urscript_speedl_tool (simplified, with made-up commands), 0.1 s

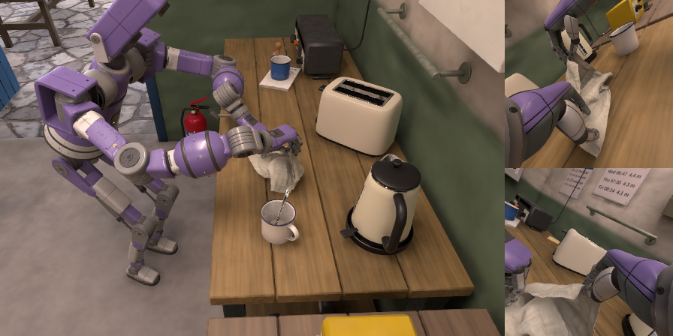R 102 706 892, 36 88 30, 73 -47 49, 0, tips 15 43 123, 21 55 125, 4 53 124, -12 50 122. L 2 802 993, 11 99 -10, -81 15 56, 20, tips 15 -23 125, 15 -71 125, 7 -44 74, -10 -41 66. Camera 1691, -1 66 75, 100 2 0

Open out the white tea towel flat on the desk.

right: speedl(in_tool([0.001, 0.001, 0.000, 0.00, 0.00, 0.00]), a=5)
right: rq_move(255)
right: set_thumb([0.000, 0.000, 0.000])
right: set_index([0.000, 0.000, 0.000])
right: set_middle([0.000, 0.000, 0.000])
right: set_ring([0.000, 0.000, 0.000])
left: speedl(in_tool([-0.014, 0.033, -0.004, -0.31, -0.06, -0.19]), a=5)
left: rq_move(201)
left: set_thumb([0.000, 0.000, 0.000])
left: set_index([0.000, 0.000, 0.000])
left: set_middle([0.000, 0.000, 0.000])
left: set_ring([0.000, 0.000, 0.000])
